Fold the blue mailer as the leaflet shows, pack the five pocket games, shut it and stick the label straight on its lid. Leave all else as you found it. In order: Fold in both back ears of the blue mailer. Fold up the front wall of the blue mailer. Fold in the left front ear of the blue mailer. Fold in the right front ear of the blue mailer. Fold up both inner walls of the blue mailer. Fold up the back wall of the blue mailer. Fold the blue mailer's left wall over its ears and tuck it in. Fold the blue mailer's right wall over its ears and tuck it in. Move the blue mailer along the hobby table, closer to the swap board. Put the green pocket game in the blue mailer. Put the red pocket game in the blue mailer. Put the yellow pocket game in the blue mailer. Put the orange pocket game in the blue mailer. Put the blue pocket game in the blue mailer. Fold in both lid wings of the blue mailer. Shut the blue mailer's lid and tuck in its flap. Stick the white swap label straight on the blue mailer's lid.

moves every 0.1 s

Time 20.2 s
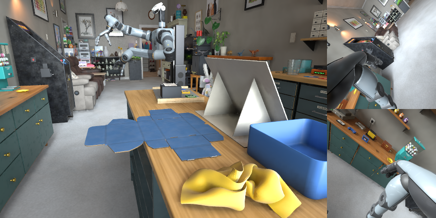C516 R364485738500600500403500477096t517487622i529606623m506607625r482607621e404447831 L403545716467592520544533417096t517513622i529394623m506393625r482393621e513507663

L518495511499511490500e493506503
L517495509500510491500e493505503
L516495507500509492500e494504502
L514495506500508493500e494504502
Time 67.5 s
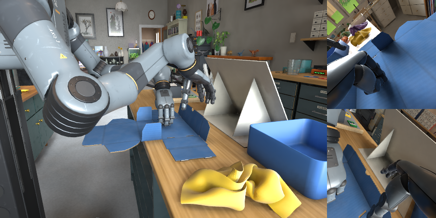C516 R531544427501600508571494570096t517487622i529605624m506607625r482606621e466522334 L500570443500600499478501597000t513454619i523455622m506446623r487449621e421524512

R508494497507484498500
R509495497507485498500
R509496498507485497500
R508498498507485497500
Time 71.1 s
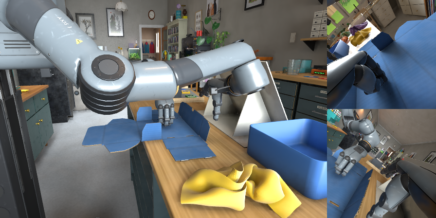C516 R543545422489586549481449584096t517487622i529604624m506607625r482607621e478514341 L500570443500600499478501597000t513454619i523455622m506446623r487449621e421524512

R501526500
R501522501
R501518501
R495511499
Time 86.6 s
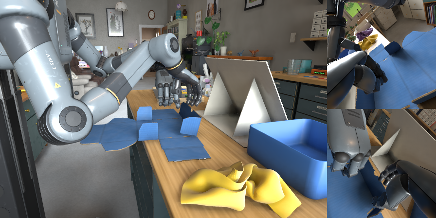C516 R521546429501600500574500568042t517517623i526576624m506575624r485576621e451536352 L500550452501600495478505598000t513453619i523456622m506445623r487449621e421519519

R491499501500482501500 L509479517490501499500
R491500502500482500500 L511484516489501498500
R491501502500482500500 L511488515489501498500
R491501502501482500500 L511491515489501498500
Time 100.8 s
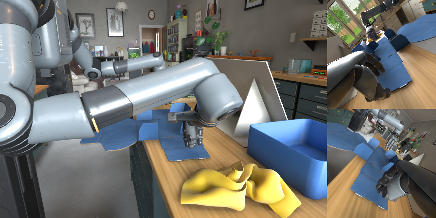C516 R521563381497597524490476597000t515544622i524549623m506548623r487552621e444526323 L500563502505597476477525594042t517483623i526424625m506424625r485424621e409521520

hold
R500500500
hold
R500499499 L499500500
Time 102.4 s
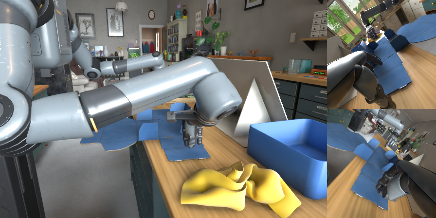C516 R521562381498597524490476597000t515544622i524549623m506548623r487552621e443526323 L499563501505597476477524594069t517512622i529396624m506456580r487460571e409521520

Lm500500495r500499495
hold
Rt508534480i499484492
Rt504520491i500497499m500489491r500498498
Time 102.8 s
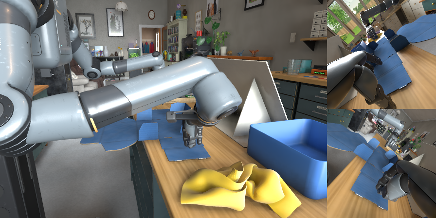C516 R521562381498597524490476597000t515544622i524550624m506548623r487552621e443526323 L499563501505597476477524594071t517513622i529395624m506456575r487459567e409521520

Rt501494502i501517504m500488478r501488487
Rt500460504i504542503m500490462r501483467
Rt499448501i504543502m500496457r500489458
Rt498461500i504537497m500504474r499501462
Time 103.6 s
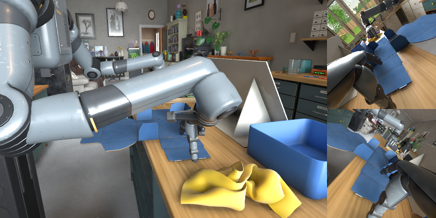C516 R521562381498597524490476597070t516487622i529604624m506543576r487540567e443526323 L499563501505597476477524594071t517513622i529395624m506456575r487459567e409521520

hold
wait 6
R499501499t500509502i499495501 L500501501t500488502i499510501
R499502499t500514502i499489501 L500502502t500484500i498515501
R500503499t500514501i499489500 L500504501t501482495i499515498
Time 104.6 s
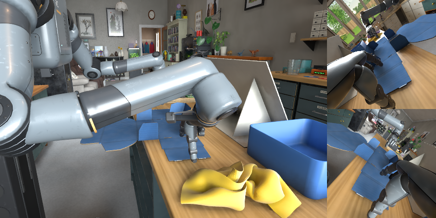C516 R521563381498597524490476597065t517490622i528600625m506544575r487540567e443526323 L499563502505597477477524594062t517507623i528401625m506456575r487459567e409521520

R500505500t500509501i499492499 L500505500t501486489i499513490
R500507501i499493493 L500507500t500487486i499513485
R500508501i499489486 L500508500t500490490i500511488
R500509501t500488498i499489485 L500509499t500497499i500502500
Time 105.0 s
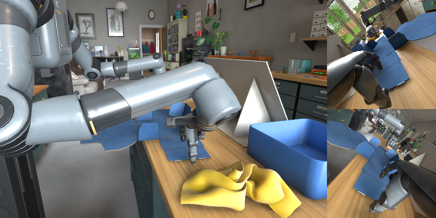C516 R521565381498597524490476597044t517503625i527584619m506544575r487540567e443526323 L499566502505597476477524594029t517485609i527423611m506456575r487459567e409522520

R499511501t500492499i500493493 L500510499t500489497i499509498m500500498r500500498
R499512501t501511500i500496503m500500499r500500499 L500512499t500499499i500502498m500500501r500501500
R499517500t501530499i499488503m500500497r500500497 L501513498t501490496i500507496m500500499r500500499
R499521500t502546494i498478495 L502513498t500503500i500497499m500500501r500500501
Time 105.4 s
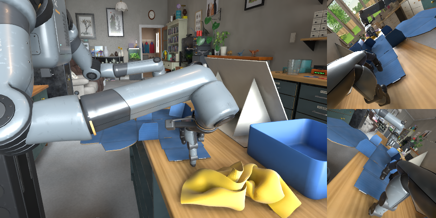C516 R521567381499598521490479597043t517499624i526574615m506544574r487540565e443526324 L499571501506597476477524594021t517479608i526428609m506456575r487460566e410523518

R499524502t503549492i498477488m500500497r500500497 L503511498t500503500
R498524506t501503498i501509496m500500503r500500503 L503507500
R499518507t502489491m500500503r500500503 L502504502
Rt500476484
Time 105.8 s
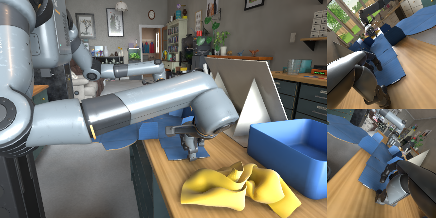C516 R521571381499597522490478597009t518531617i526569608m506544574r487540566e443527324 L499573501506597477477524594024t518481607i527425609m506456575r487460566e410523518

Rt499478485 Lt499502501
R500506498t499482490 L501503499
Rt499487496 Lt499504501
R499503502 L502503495t499504501
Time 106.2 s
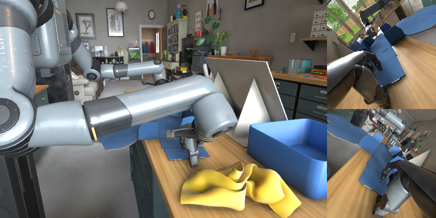C516 R521572382498597523490477597026t517517607i527575609m506544575r487540566e443528325 L499573501506597477477523594024t518481607i527425609m506456575r487460566e410523518

R498503507t499490495 L503502491t499504501
R498504508 L502502489
R498504509t500495494 L502502490
R498497506502498501500t500497494 L501496495499502500500t500500501
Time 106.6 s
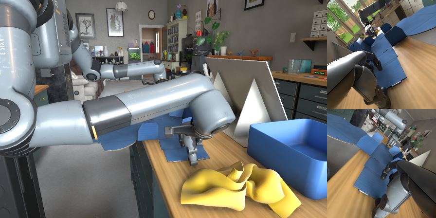C516 R520572384498597522490478597032t516511608i527575609m506544575r487540566e443528325 L500573498505597478477523594029t517485608i527425609m506456575r487460566e410524517

R498490505503496501500t500498493 L500488497498504500500
R499483505506497501500t500500493 L500482496495503499500t500497500
R498481506509499501500t500501493 L500481493491501498500t500495499
R497482509513500502500t500501493 L500482490487501497500t500494498
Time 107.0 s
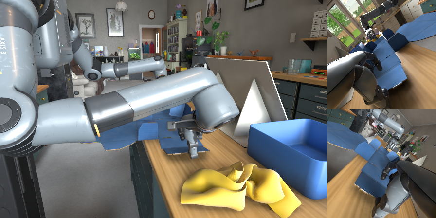C516 R520566385497596529487471595029t517514608i527575609m506544575r487540566e444528325 L500566497506596472480529594031t516487610i527425609m506456575r487460566e410523518

R497484512515500503500 L501484488484501497500t501493497
R496488516515499503500 L502487484484501497500t502492497
R496492517513499502500 L503491482487501498500t502492498
R496499514509499502500 L502498485491501499500
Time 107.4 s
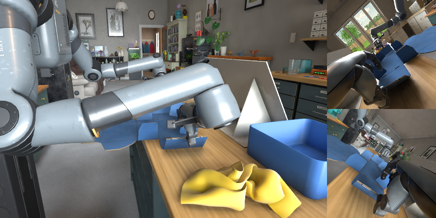C516 R519557389495588547488453588023t516520605i527575609m506544575r487540566e443529327 L501558493510588454482547587025t516482606i527425609m506456575r487460566e411524516

Rt501493497 Lt502496500
Rt501491498
Lt502500502
Rt502490499 Lt502502502
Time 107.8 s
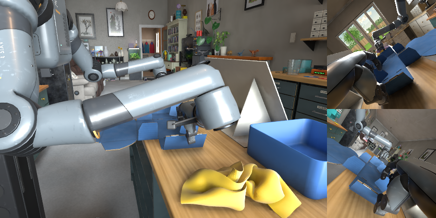C516 R519557390494587549488451586023t516520605i527575609m506544575r487540566e443529328 L501557492510587452483549585020t517477605i527425609m506456575r487460566e412525516

Rt502490499 L500507496499500501500t502504503
R498507505 Lt502505504
Lt502506504
Rt502493498 Lt502506505
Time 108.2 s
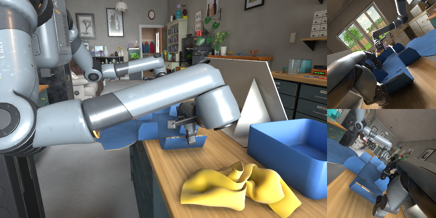C516 R519557390494587549488451586027t517516607i527575609m506544575r487540566e443529328 L501557492510587452483549585022t517479605i527425609m506456575r487460566e412524516

Lt502506505
Rt503495498 Lt502506505
hold
R497507507t503497498 L500507495
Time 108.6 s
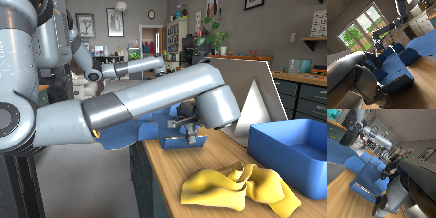C516 R519557390494587548487451586028t517515608i527575609m506544575r487540566e443529328 L501557492510587452483549586025t518482607i527425609m506456575r487460566e412524516

R496505511502501501500 L501506492t501505504
R494504514502502501500 L502504489498501500500
R494505515t502497498 L502504487t501504504
R495508514 L502506487
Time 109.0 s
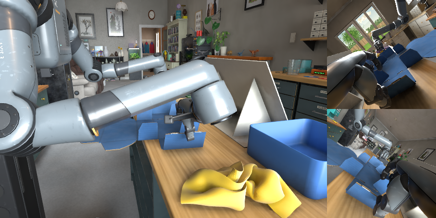C516 R518555393495587548488451587026t516517607i527575609m506544575r487540566e443530328 L502556490510587452483549586027t518484607i527425609m506456575r487460566e412524516

R496511510t504496499 L502510489t500503504
R496513506 L501513492
R497515503t504493500 L501514494
R497516501t505492501 L501515496t499506505
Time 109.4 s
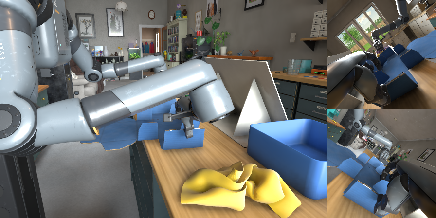C516 R518555395496587549488451586022t516521605i527575609m506544575r487540566e443530329 L502555488510587452483549586022t519479607i527425609m506456575r487460566e412525515

R497515501 L500515497t499508505
Rt505490502 Lt498511506
Rt505489502 Lt498513506
R496514505t506489502 Lt498514506
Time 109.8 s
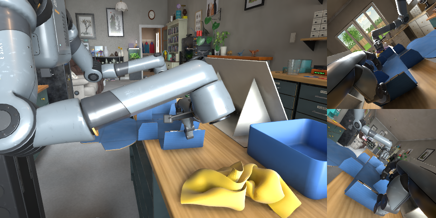C516 R518555394496587549488451586023t516520606i527575609m506544575r487540566e443530329 L502556489510587452483549586020t519476606i527425609m506456575r487460566e413525515

Rt506489502 Lt498515506
Rt507490502 Lt498516505
Lt497517505
hold
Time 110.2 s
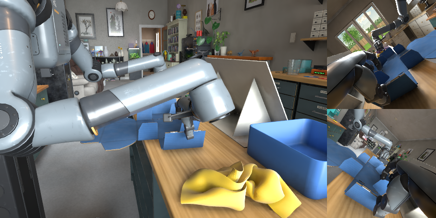C516 R518554394496587548488452587027t516516607i527575609m506544575r487540566e443530328 L502555489510587452484549586023t518480608i527425609m506456575r487460566e413525515

Rt508493501 Lt498515503
L502517495
Rt509495500 Lt498511502
Lt498507501
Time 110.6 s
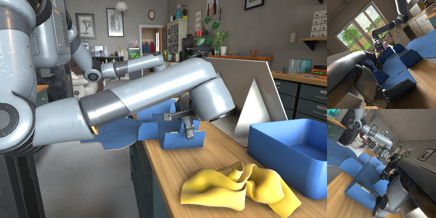C516 R518554394496588548488452587028t516515607i527575609m506544575r487540566e443530328 L501555490510588454483547586035t517491609i527425609m506456575r487460566e412524516

R497516506t509496500 L503515491t498501501
R496510504504500503500 L503508489495501500500t499498500
R495504504506500503500 L503501487492501500500t499493499
R496501508510501503500 L504498485488501499500
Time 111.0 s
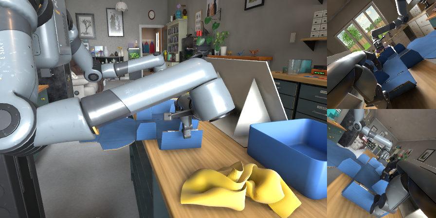C516 R517554395494587550488450586028t522515608i527575609m506544575r487540566e442530329 L502554489509587452483549585034t516491609i527425609m506456575r487460566e412525516

R497500513514501503500t502496500 L503499484485500497500t500494498
R497501515516500503500 L503501485484500496500t499498499
R497503515515500502500 L502503487484500497500
R498505513511500502500t499497500 L503505488488500498500
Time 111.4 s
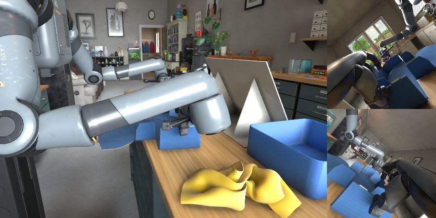C516 R516552400492575566490434574029t524514608i527575609m506544575r487540566e440533334 L503553482512575435486566574027t517484608i527425609m506456575r487460566e413528511

R499505512507500501500 L502505489493500499500
R499504509t497499499 L501503492
R498503506t496499499 L499504495
R499502503t495499499 L500503497499500500500
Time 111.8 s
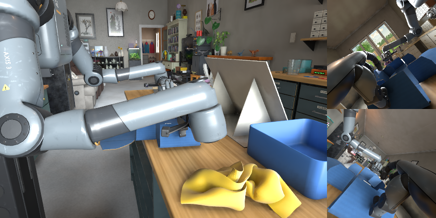C516 R516553404491571570491429570030t522513608i527575609m506544575r487540566e440535336 L504554479513571431486570570028t516485608i527425609m506456575r487460566e414529509

R500502501t494500499
Rt495500499
R500501499t496500499
R499501498499501500500 L500501500501500500500
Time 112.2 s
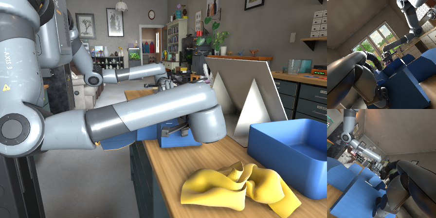C516 R516554405491571570491429570029t516514608i527575609m506544575r487540566e440535336 L504554478513571430486571569028t516485608i527425609m506456575r487460566e414529508

R498504496494501500500 L500504502506501501500t501500500
R497507493488501499500 L499506505512501502500
R498508491485501498500 L499507506515501503500
R500508491483501498500t501499499 L499508507517500503500
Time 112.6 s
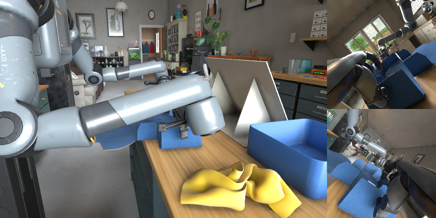C516 R515556401494581559491441580029t514514608i527575609m506544575r487540566e439533332 L503557481510581442485559579028t517485608i527425609m506456575r487460566e413528511

R501508492482500498500 L499509508518500503500
R501508493482500498500t502499499 L499509508518500503500
R502508493482500498500e506494493 L499508507518500503500
R501507494483500498500 L499507506517500503500
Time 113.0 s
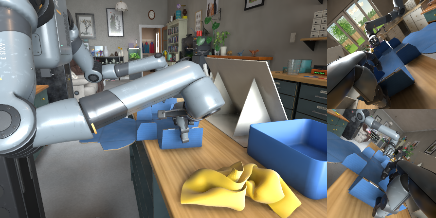C516 R516560397496594534490465593029t516514608i527575609m506544575r487540566e441530328 L503561485506594466483535592029t517485608i527425609m506456575r487460566e413525515

R500504497490500498500 L500504503510500502500
R500501500497500499500
hold
hold
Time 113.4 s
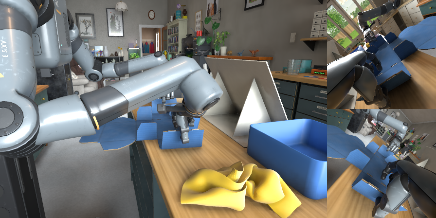C516 R516561396498597526489474596029t517514608i527575609m506544575r487540566e442529327 L503562486504597474483526595029t517485608i527425609m506456575r487460566e413524516

R500500500
hold
R499501500 L499501499
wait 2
Rt501498500 Lt500501500i500501500
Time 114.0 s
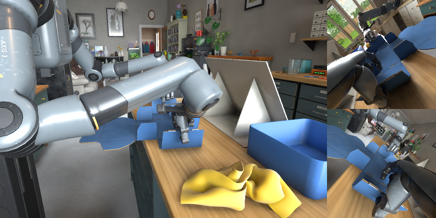C516 R515562396498597526489474596029t517514608i527575609m506544575r487540566e442529327 L502562486504597474483526595029t517485608i527425609m506456575r487460566e413524516

Rt501499500i500495500 Li499505500
Rt501500500 Lt501500500
Rt500501500i500495500 Li499505500
Ri500495500 Lt500499500i499505500
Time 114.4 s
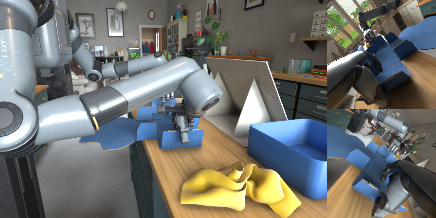C516 R515562396498597526489474596027t517514608i526570609m506544575r487540566e442529327 L502562486504597474483526595026t518486608i526431609m506456575r487460566e413524516

Ri500495500 Li500505500
Ri500495500 Li500505500
Ri500495500 Li500505500
Ri500495500 Li500505500
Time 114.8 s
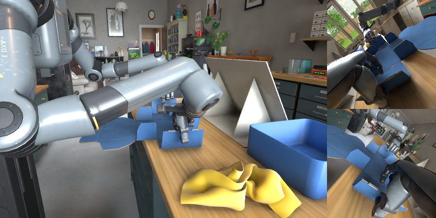C516 R515562396498597526489474596024t517514608i526564609m506544575r487540566e442529327 L502562486504597474483526595023t517485608i525436609m506456575r487460566e413524516

Ri500495500 Li499505500
Ri500495500 Li499505500
Ri500495500 Li499505500
Ri500495500 Li499506500
